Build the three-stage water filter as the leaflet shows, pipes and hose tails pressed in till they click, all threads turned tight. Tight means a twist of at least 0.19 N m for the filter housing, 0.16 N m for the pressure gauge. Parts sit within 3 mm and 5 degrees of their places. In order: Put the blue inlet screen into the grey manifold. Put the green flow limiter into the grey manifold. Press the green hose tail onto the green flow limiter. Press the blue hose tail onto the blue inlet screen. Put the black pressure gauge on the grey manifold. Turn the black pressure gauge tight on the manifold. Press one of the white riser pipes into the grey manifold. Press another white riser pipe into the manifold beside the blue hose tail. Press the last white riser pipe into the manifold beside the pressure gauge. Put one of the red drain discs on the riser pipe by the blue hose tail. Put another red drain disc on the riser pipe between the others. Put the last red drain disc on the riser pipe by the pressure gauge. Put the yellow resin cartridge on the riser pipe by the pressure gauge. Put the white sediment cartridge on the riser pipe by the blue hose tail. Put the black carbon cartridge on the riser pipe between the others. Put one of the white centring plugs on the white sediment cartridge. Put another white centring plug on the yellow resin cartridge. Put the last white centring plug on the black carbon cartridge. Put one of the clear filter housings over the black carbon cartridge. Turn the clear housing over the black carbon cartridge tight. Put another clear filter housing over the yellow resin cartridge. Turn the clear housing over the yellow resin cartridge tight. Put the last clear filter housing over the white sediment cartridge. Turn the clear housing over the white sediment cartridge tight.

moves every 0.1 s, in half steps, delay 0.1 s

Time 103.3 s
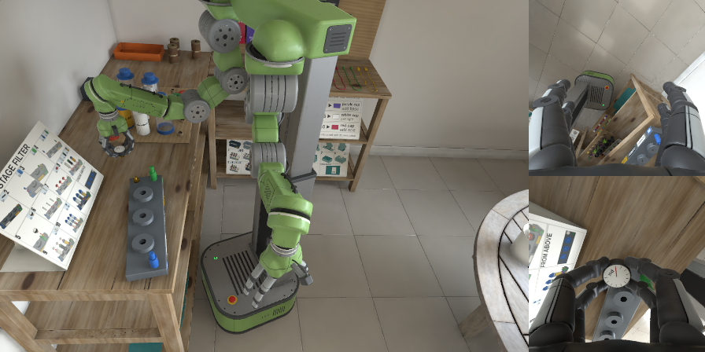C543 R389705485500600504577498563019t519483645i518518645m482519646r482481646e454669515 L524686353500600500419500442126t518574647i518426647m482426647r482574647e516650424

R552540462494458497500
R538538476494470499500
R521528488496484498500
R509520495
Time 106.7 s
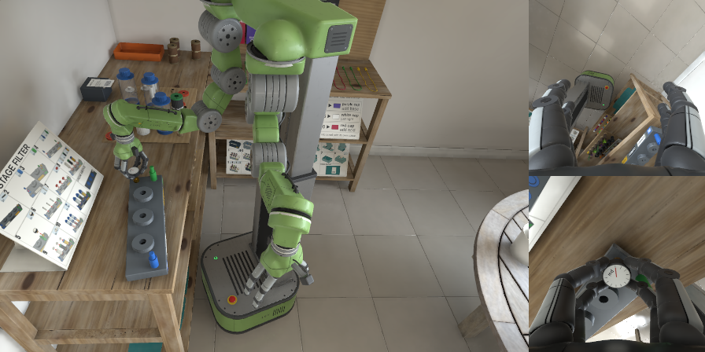C543 R397720479499600500560500580019t519483645i518518645m482519645r482481645e461679517 L525686353500600500419500442126t518574647i518426647m482426647r482574647e516650424

Ri502482493m502479492r502520492
R504510502i502482493m502479492r502520492
R504502502i502482493m502479492r502520492
R502494502i502482493m502479492r502520492
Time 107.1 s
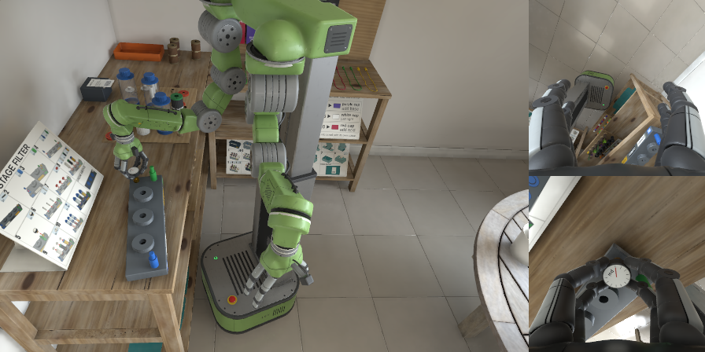C543 R397720479500600500560500580019t519483645i518518645m482519645r482481645e461679517 L525686353500600500419500442126t518574647i518426647m482426647r482574647e516650424

R500484502i502482493m502479492r502521492
R502484502i502482493m502479491r502521492
R502490502i502482493m502478491r502521492
Ri502482492m502479491r502521491
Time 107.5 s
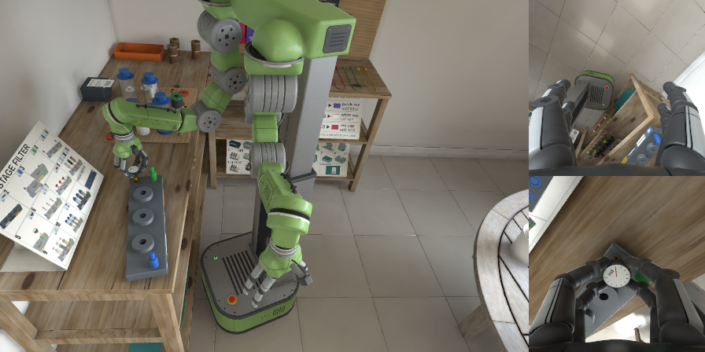C543 R397718479500600500560500580019t519483645i518518645m482519646r482481646e461678517 L524686353500600500419500442126t518574647i518426647m482426647r482574647e516650424

Ri502482492m502479491r502521491
R500498502i502482492m502479491r502521491
Ri502482493m502479491r502521491
Ri502482493m502479491r502521491
Ri502482493m502479491r502521491
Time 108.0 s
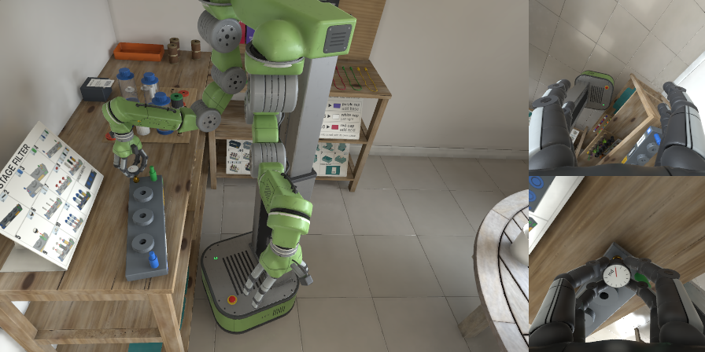C543 R397718479500600500560500580019t519483645i518517645m482519645r482481646e460678516 L524686353500600500419500442126t518574647i518426647m482426647r482574647e516650424

R502498502i502482493m502479491r502521491
Ri502482492m502479491r502521491
R502502502i502482492m502479491r502521491
R502506502i502482492m502479491r502521491
R502506502i502482493m502479491r502521491
R502506502i502482493m502479491r502521491
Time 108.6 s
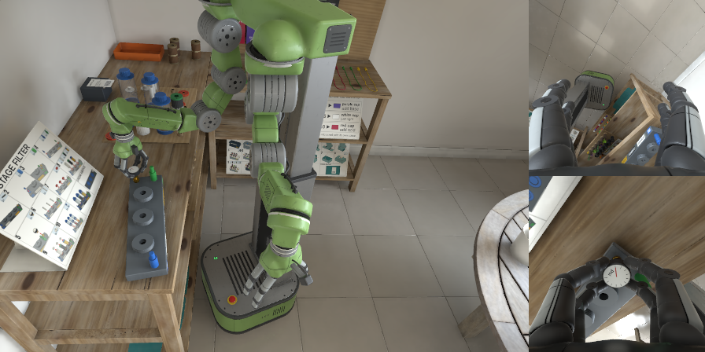C543 R397719479500600500560500580019t519483645i518517645m482519645r482481646e461678517 L524686353500600500419500442126t518574647i518426647m482426647r482574647e516650424

R502510502i502482493m502479491r502521491
R502512502i502482493m502479491r502521491
R502510502i502482492m502479491r502521491
R500506502i502482492m502479491r502521491
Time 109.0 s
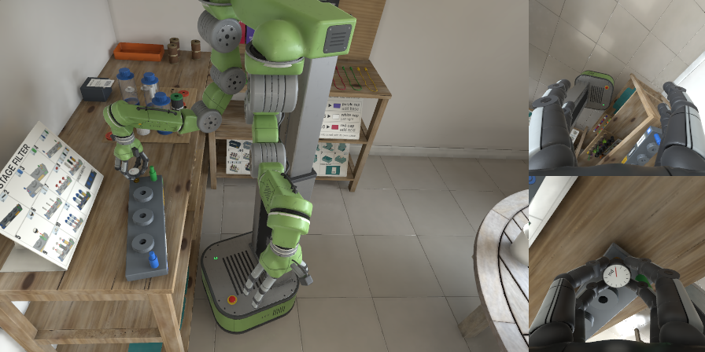C543 R397721479500600500560500580019t519483645i518518645m482519645r482481646e461679517 L524686353500600500419500442126t518574647i518426647m482426647r482574647e516650424

Rt499512496i502482493m502479491r502521491
R500502502i502482493m502478491r502521492
Ri502482493m502478491r502521492
Ri502482493m502478491r502521492
R500502502500504500500t499515494i502478491m502474489r502525489
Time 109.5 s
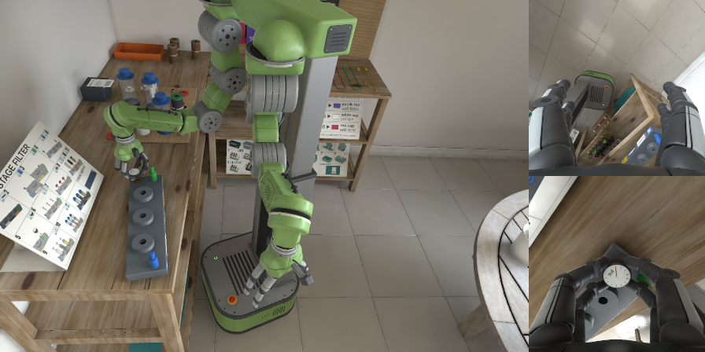C543 R397721479500600500560500580019t519483646i518518645m482519645r482481646e461679517 L524686353500600500419500442126t518574647i518426647m482426647r482574647e516650424

R500502502500524500500t499521490i502469484m502466482r502534482
R500502502500548498500t499522489i502468483m502465481r502535481
R502502502500574498500i502468483m502465481r502534481
R502502504500596500500i502468483m502465480r502534481
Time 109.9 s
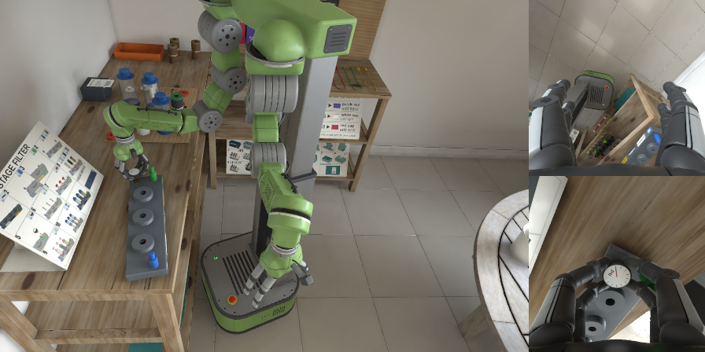C543 R397721479500600500578500563018t519484645i518517645m482519645r482482645e461679517 L524686353500600500419500442126t518574647i518426647m482426647r482574647e516650424

R502502504500604500500i502468483m502465481r502534482
R502502502500606500500i502468483m502465481r502534482
R502502502500606500500i502468483m502465481r502534482
R502500502500604498500i502468483m502465481r502534481
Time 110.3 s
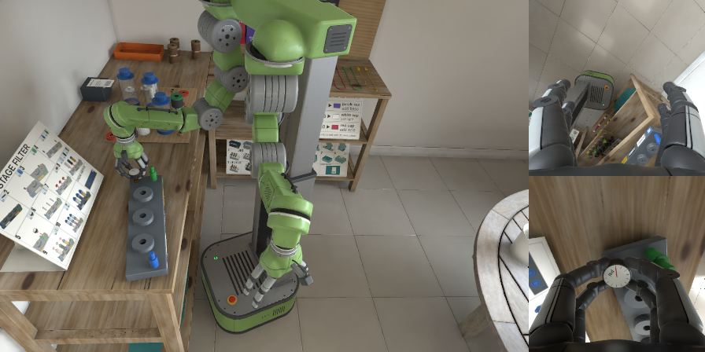C543 R397722479500600500599500490018t519484645i518517645m482518645r482482645e462677517 L524686353500600500419500442126t518574647i518426647m482426647r482574647e516650424

R502500502500604498500i502468483m502465481r502534482e500496500
R502500502500604500500i502468483m502465481r502534482
R502500502500606500500i502468483m502465481r502534482
R502500502500606500500i502468483m502465481r502534482
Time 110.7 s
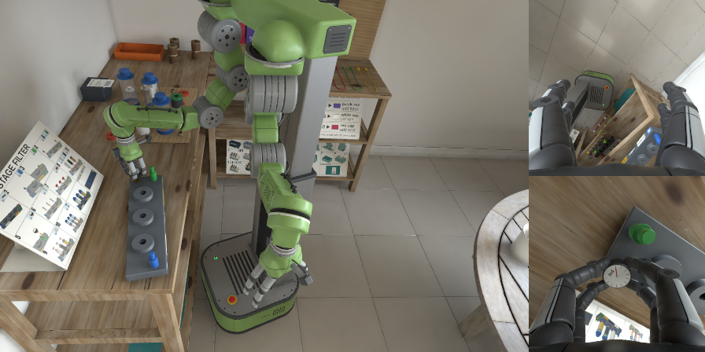C543 R397722479500600500563500422018t519484645i518517645m482518645r482482645e462675518 L524686353500600500419500442126t518574647i518426647m482426647r482574647e516650424

R502500502500604500500i502468483m502465481r502534482
R502500502500604500500i502468483m502465481r502534482
R502500502500604500500i502468483m502465481r502534482
R502500502500604500500i502468483m502465481r502534482
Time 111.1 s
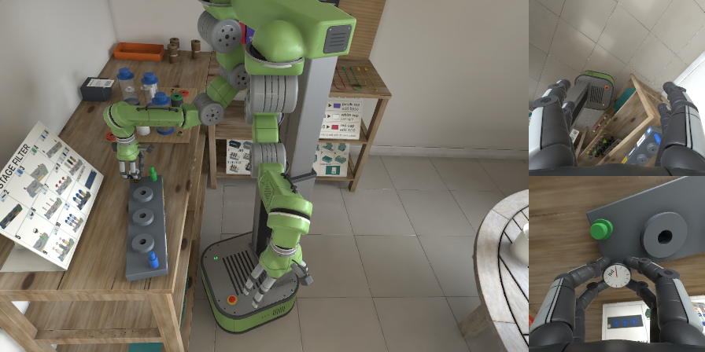C543 R397722479500600500488500401018t519484645i518517645m482518645r482482645e463672518 L524686353500600500419500442126t518574647i518426647m482426647r482574647e516650424

R502500502500604500500i502468483m502465481r502534482
R500500502500604502500i502468483m502465481r502534481e502492502
R500500502500604502500i502468483m502465481r502534482
R500500502498604500500i502468483m502465481r502534481
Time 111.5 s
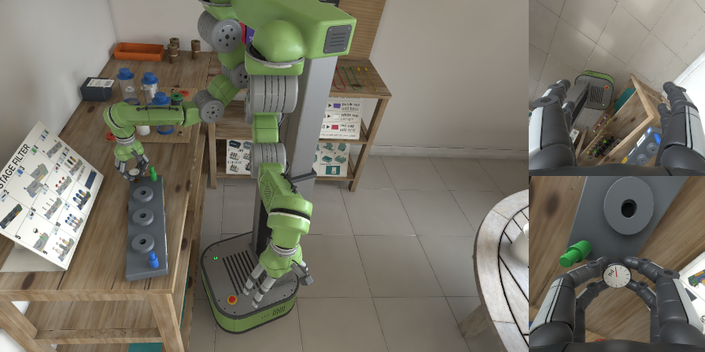C543 R397722479500600500421500438018t519484645i518517645m482518645r482482645e463669518 L524686353500600500419500442126t518574647i518426647m482426647r482574647e516650424

R500500502498604500500i502468483m502465481r502534481
R500500502500604500500i502468483m502465481r502534482
R500500502500606500500i503468483m502465481r502534482e500490500
R500498502500606500500i503468483m502465481r502534481
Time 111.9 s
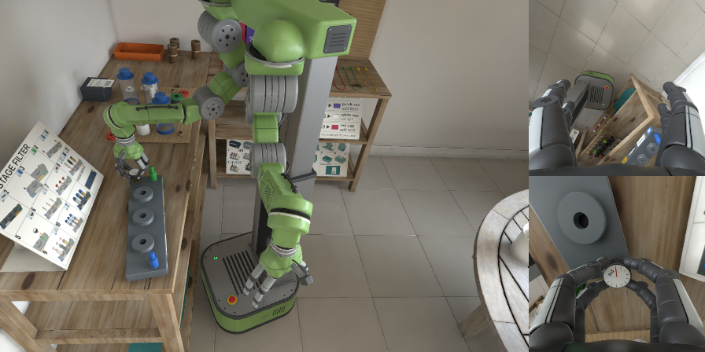C543 R397722479500600500401500513018t519484645i518517645m482518645r482482645e463666518 L524686353500600500419500442126t518574647i518426647m482426647r482574647e516650424

R500498502500604500500i503468483m502465481r503534481
R500498502500604502500i503468483m503465481r503534481
R500498502500604502500i503468483m503465481r503534481e500492500
R500498502500600500500i503468483m503465481r503534482
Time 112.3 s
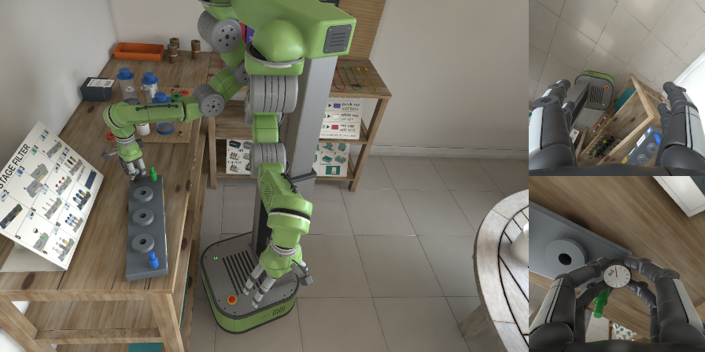C543 R397722479500600500440500580018t519484645i518517645m482518645r482482645e464663518 L524686353500600500419500442126t518574647i518426647m482426647r482574647e516650424

R500498502500584500500i503468483m503465481r503534482
R500498502500564500500i503468483m503465481r503534481
R500498502500534500500i503468483m503465481r503534482
Ri503468483m503465481r503534482
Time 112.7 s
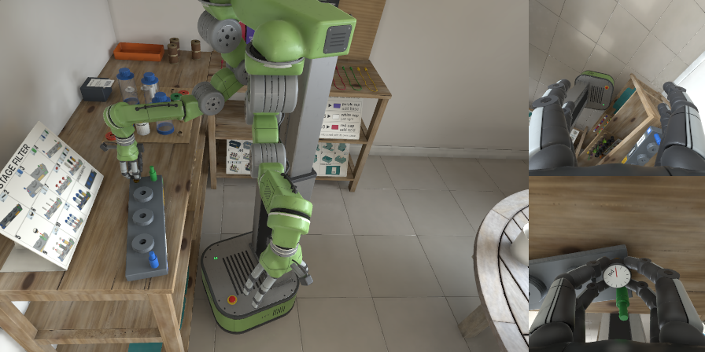C543 R397722479500600500492500600017t519484645i518517645m482518645r482482645e464661518 L524686353500600500419500442126t518574647i518426647m482426647r482574647e516650424

R502498502500502500500i503468483m503465481r503534482
Ri503468483m503465481r503534482
Ri503468483m503465481r503534481
Rt499516493i502475488m502472487r502527487
Rt500506498i501491497m501490497r501510497
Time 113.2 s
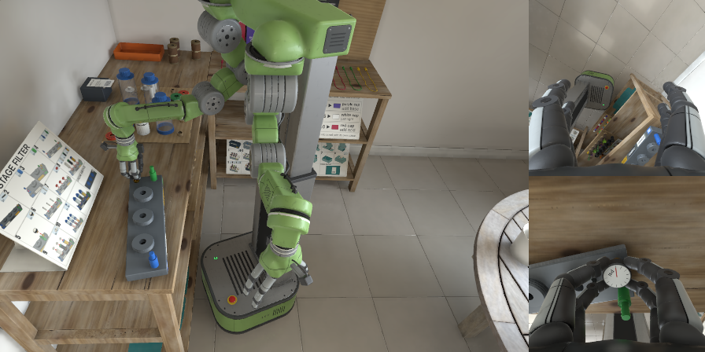C543 R397722479500600500494500600019t519483645i518518645m482519646r482481646e464660518 L524686353500600500419500442126t518574647i518426647m482426647r482574647e516650424

Rt500499500i500501500m500501500r500499500
Rt500499500m500501500
R500500502t500499500i500501500m500501500r500499500
Rt500498500i500501500m500501500r500499500
Rt500497500i500502500m500502500r500498500
Ri500502500r500498500
Rm500502499
hold
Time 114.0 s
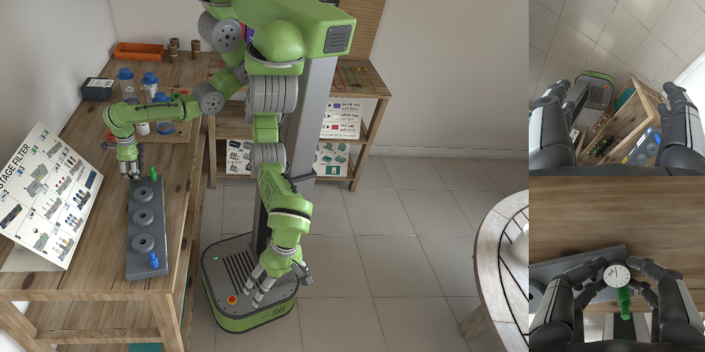C543 R397722479500600500494500600027t519479646i518521645m482523646r482478646e463660518 L524686353500600500419500442126t518574647i518426647m482426647r482574647e516650424

R502498502500496500500t499498500i500501500r500498500
R502492502500476500500t499497500i500503500m500502500r500497500
R502486502500450500500t499496501i500504501m500502501
R500484502500422500500t500497501m500502501
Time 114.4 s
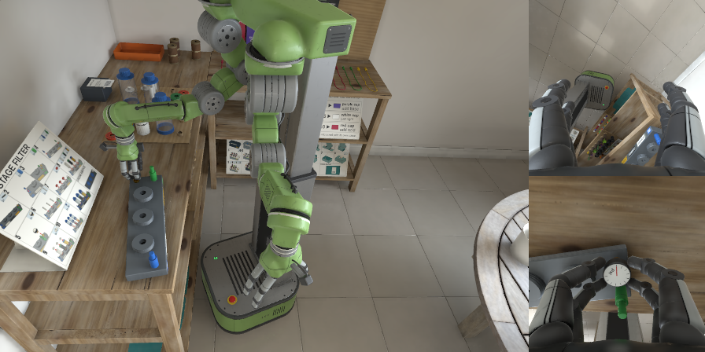C543 R397721479500600500481500598031t518476646i518523645m482524645r482476646e464660518 L524686353500600500419500442126t518574647i518426647m482426647r482574647e516650424

R500486502500402500500r500499501
R502492502500394500500e500516500
R502496502500392500500r500499500e500520500
R500498502500392500500i500501500
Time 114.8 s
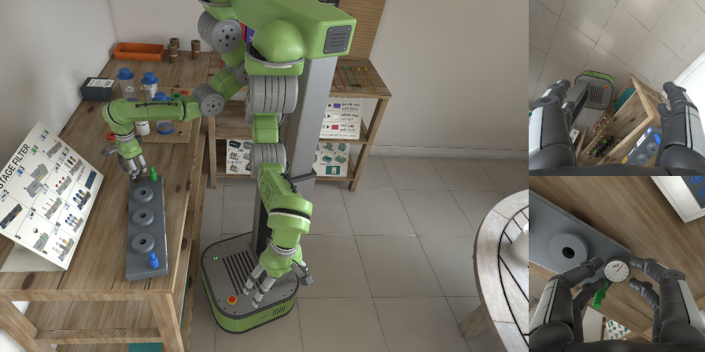C543 R397718479500600500420499560036t518474647i518526646m482526646r482474647e464662518 L524686353500600500419500442126t518574647i518426647m482426647r482574647e516651424

R500500502500394500500
R500500502500392500500
R502500502500392498500
R502500502500394498500e496518498 Le500498500
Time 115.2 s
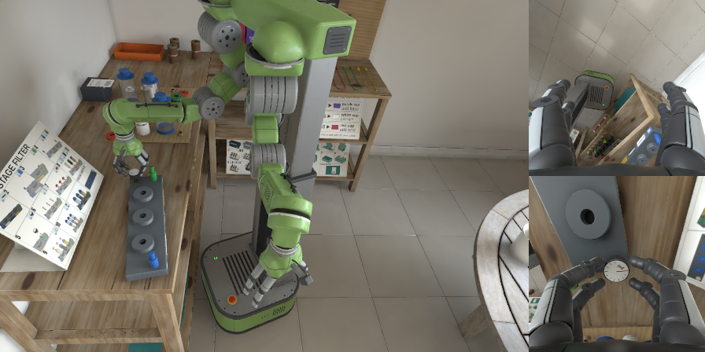C543 R397718479500600500404500473036t519474647i518526646m482526646r482474646e463666518 L524686353500600500419500442126t518574647i518426647m482426647r482574647e516651424

R500498502500394500500
R500498502500394500500
R502500502500392500500
R502500502498392500500
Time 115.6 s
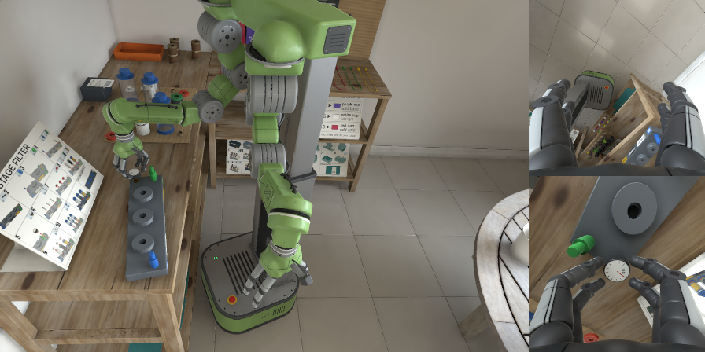C543 R397718479500600500444500417036t519474647i518526646m482526646r482474646e463669518 L524686353500600500419500442126t518574647i518426647m482426647r482574647e516651424

R502500502500392500500
R500500502500392500500
R500498502500394500500e494518497
R502498502500394500500
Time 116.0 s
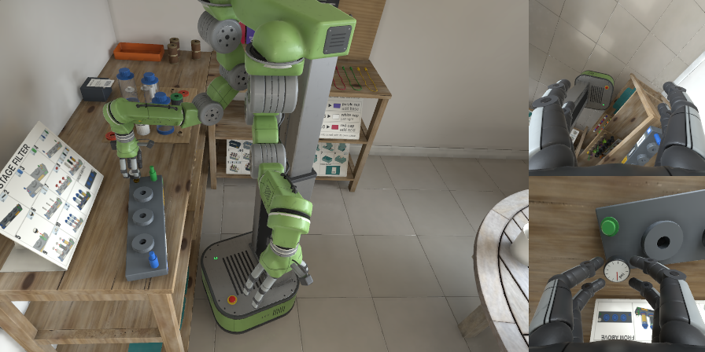C543 R397718479500600499533500405036t519474647i518526646m482526646r482474646e462673517 L524686353500600500419500442126t518574647i518426647m482426647r482574647e516651424

R502500502500392500500
R500500502500392500500
R500500502500394500500
R502504502500394500500
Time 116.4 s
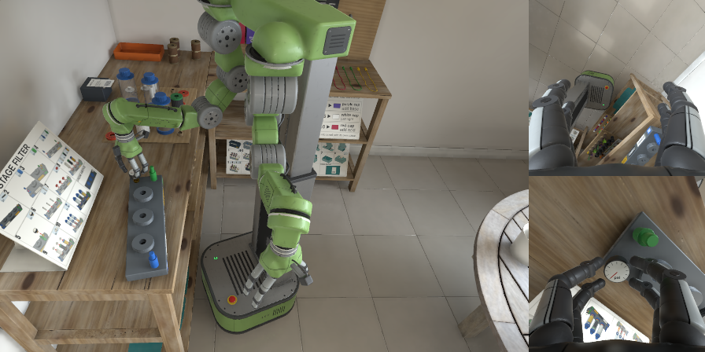C543 R397719479500600500587500450036t519474647i518526646m482526646r482474646e462675517 L524686353500600500419500442126t518574647i518426647m482426647r482574647e516651424

R502510502500396500500t500501500i500498500m500499500r500502500
R502512502500412500500t500505499i500493499m500494499r500506499
R502514502500436500500t500502500i500498500m500499500r500501500
R502508502500466500500t500504500i500496500m500496500r500504500
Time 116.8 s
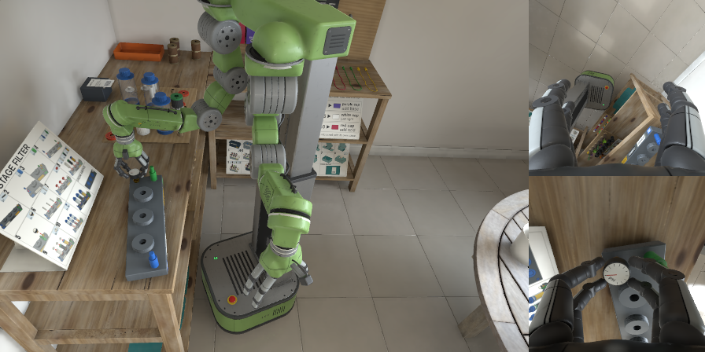C543 R397721479501600500597499523029t519477646i518523646m482523646r482477646e461678517 L524686353500600500419500442126t518574647i518426647m482426647r482574647e516651424

R500502502500488500500t500504501i500496501m500497501r500503501
hold
Rt500505500i500495500m500496500r500504500
R502500502t500505498i500493498m500494498r500506498
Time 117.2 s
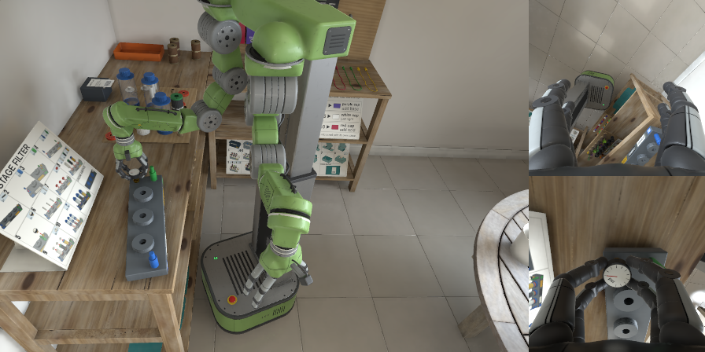C543 R397722479501600500596499528024t519481647i518520647m482521647r482479647e461678517 L524686353500600500419500442126t518574647i518426647m482426647r482574647e516651424

Rt500515494i500479491m500479492r500521492
Rt500524488i500467482m500467483r500533483
R502498502500504502500t500526487i500464480m500465481r500535481
R502498502500526502500r500535481
R502498502500552500500t499522490i500469484m500469485r500531485
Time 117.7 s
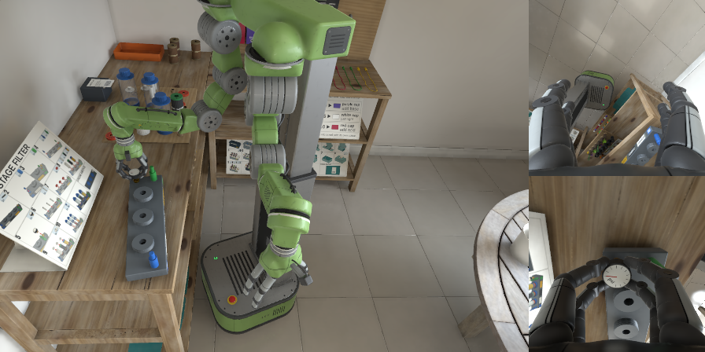C543 R397722479500600500597500524018t519483646i518517645m482517645r482482645e462678517 L524686353500600500419500442126t518574647i518426647m482426647r482574647e516651424

R502498502500578500500t499517493i500475489m500476490r500524490
R502498502500596500500e500496502 Le500498500
R502498502500604500500t499520491i500472487m500473487r500528487
R500498502500608500500t499523489i500469484m500469484r500532484
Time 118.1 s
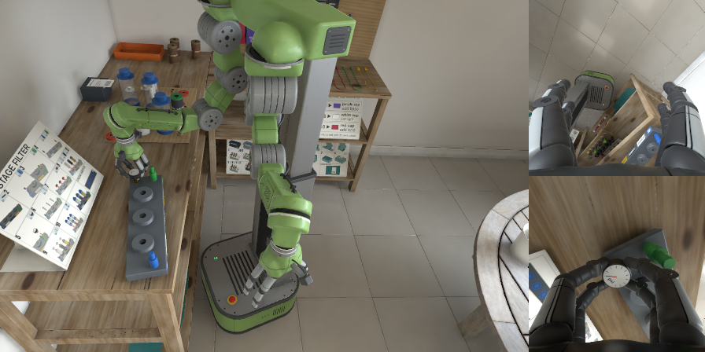C543 R397722479500600500596500473019t519483646i518517646m482518645r482482646e462677517 L524686353500600500419500442126t518574647i518426647m482426647r482574647e516651424

R502498502500608500500t499525487i500465481m500466482r500535481
R502498502500608500500
R502498502500608500500i500466481
R502498502500608500500r500534482
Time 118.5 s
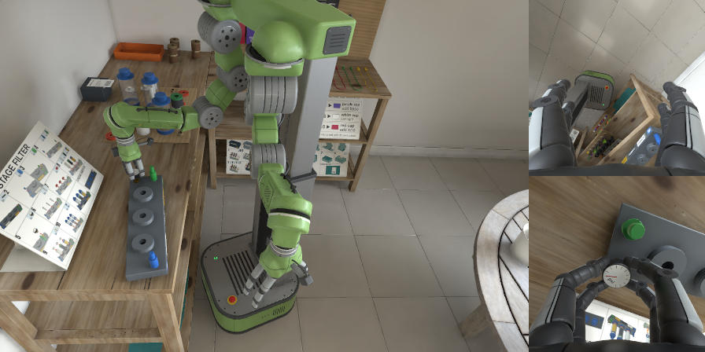C543 R397722479500600500537500407018t519483646i518517646m482517645r482482646e463674518 L524686353500600500419500442126t518574647i518426647m482426647r482574647e516651424

R502498502500608500500e502492502
R502498502500608500500
R502498502500606500500
R502498502500606500500
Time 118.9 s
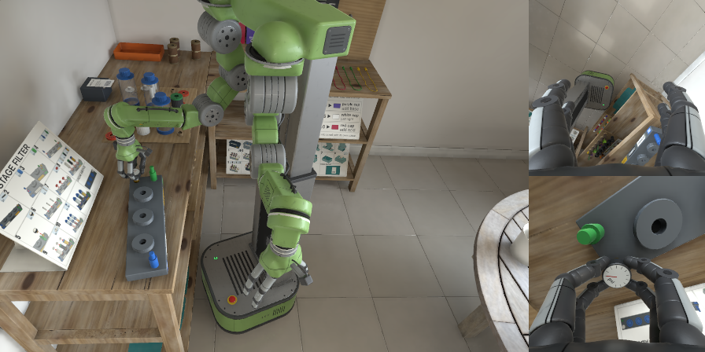C543 R397722479500600500457500410018t519483646i518517646m482517645r482482646e463671518 L524686353500600500419500442126t518574647i518426647m482426647r482574647e516651424

R502498502500608500500
R502496502500608500500e500490500
R502498502500608500500
R502498502500608500500
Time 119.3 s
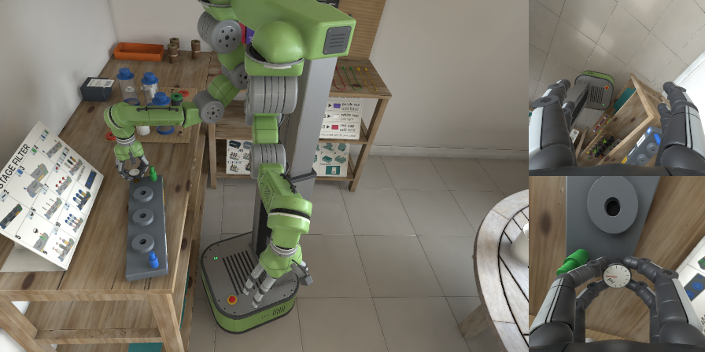C543 R397722479500600500405500469018t519483646i518517646m482517645r482482646e463669518 L524686353500600500419500442126t518574647i518426647m482426647r482574647e516651424

R502496504500606500500
R502498502500606500500
R502498502500608500500e500490500
R502498502500608500500
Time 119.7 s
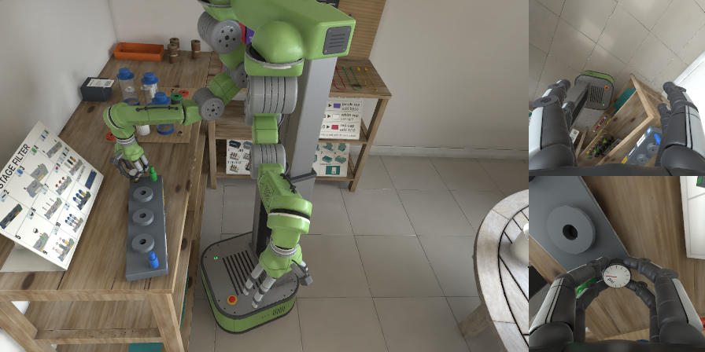C543 R397722479500600500408500539018t519483646i518517646m482518645r482482646e463666518 L524686353500600500419500442126t518574647i518426647m482426647r482574647e516651424

R502498502500608500500
R502498502500604502500
R502498502500586502500
R502496502500564500500i501466481m501466481r501534481
